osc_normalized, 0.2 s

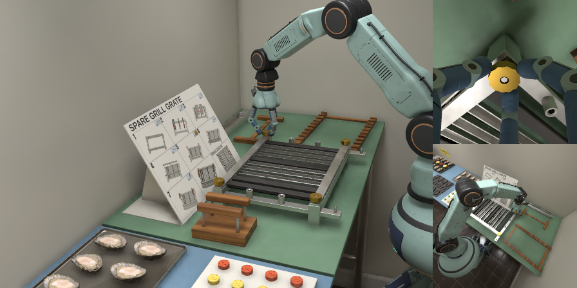R 414 -363 79, -1 0 -100, -100 -1 1, 28, tips 0 -23 147, 17 12 146, -16 16 146. Base. Camera 328 1188 664, 16 -91 -38, -99 -15 -4

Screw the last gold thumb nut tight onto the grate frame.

[-0.003, 0.004, 0.045, 0.000, 0.000, 0.000, 0.53, 0.000, -0.010, 0.001, 0.009, 0.001, 0.001, -0.007, 0.003, 0.001, 0.000, 0.000, 0.000]
